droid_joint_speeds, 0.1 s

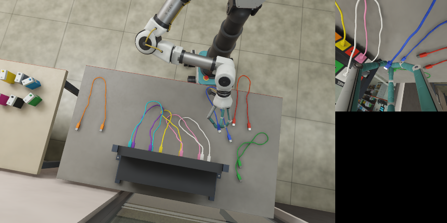R joints 38 41 -75 123 14 -78 -25, 555 -79 127, 58 11 -81, -22 98 -2, 7, tips 0 -19 199, 5 3 198, -5 2 197. Torso joints 543. Base. Camera 713 -331 1218, -20 -1 -98, -3 100 0

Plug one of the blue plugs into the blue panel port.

[-0.02, 0.42, 0.26, 0.26, 0.22, -0.05, 0.12, 0.95, 0.000, 0.000, 0.000, 0.000, 0.000, 0.000, 0.000, 0.000, 0.000, 0.000, 0.000, 0.000, 0.00]
